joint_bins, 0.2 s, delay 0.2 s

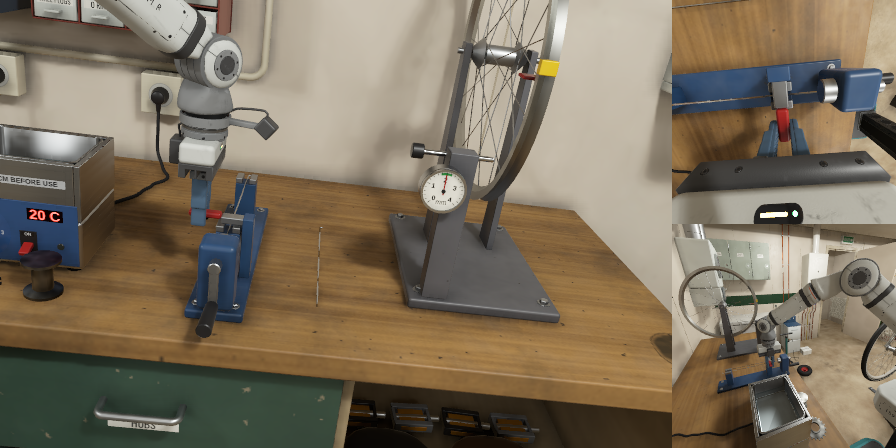R joints 41 45 80 0 56 49, 535 -416 1007, -1 1 -100, -100 0 1, 16. Torso joints 582. Camera -303 -563 1380, 92 -6 -40, -1 -99 13

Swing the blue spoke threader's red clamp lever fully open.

132 129 112 128 143 124 20 128
